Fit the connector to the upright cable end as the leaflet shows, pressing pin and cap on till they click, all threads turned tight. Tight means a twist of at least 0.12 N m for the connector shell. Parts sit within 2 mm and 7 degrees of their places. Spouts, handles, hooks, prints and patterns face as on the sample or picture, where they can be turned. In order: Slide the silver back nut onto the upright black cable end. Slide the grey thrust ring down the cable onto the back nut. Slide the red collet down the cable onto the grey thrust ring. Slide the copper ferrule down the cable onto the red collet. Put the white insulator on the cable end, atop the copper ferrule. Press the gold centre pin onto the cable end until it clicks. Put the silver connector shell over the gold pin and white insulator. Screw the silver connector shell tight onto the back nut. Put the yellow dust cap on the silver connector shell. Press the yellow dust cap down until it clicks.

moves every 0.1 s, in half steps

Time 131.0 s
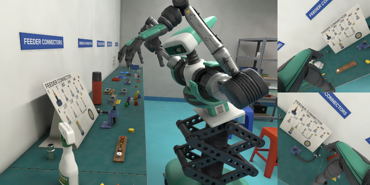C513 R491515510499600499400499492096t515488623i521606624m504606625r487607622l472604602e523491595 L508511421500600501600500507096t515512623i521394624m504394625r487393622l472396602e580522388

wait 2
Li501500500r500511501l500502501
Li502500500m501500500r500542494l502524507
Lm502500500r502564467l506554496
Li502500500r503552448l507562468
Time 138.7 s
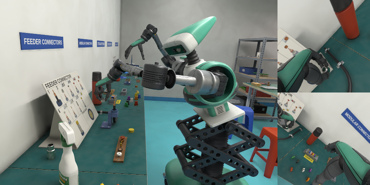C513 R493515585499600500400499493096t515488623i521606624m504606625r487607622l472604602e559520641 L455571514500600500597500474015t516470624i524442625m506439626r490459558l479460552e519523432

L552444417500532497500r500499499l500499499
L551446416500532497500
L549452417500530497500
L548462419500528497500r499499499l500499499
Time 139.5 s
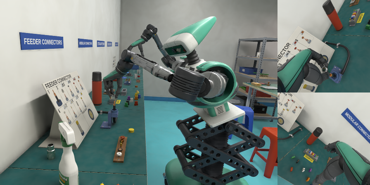C513 R494515585499600500400499493096t515488623i521606624m504606625r487607622l472604602e559520641 L473557484500600500582500443015t516470624i524442625m506439626r490458556l478458551e543523402

L510502483
L505502494
hold
hold
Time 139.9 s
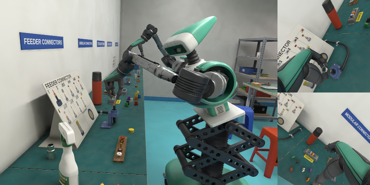C513 R494515585499600500400499493096t515488623i521606624m504606625r487607622l472604602e559520641 L475558481500600500582500443015t516470624i524442625m506439626r490458556l478458551e545523401

hold
hold
L500504500500506503500
L500512503500512507500
L500520503500518510500
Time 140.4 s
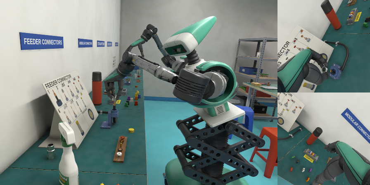C513 R493515585499600500400499493096t515488623i521606624m504606625r487607622l472604602e559520641 L475559481499600500581501441015t516470624i524442625m506439626r490458556l478458551e545524400

L502524501500518510500
L500528500501512506500
L502530501
L500530500
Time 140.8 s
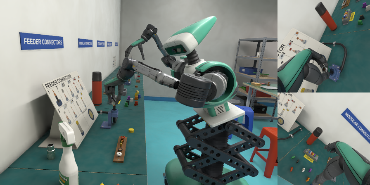C513 R494515585499600500400499493096t515488623i521606624m504606625r487607622l472604602e559520641 L475564481493600500574505433015t516470624i524442625m506439626r490458556l478458551e546527399

L500530500
L500526500
L500524500
L500518500
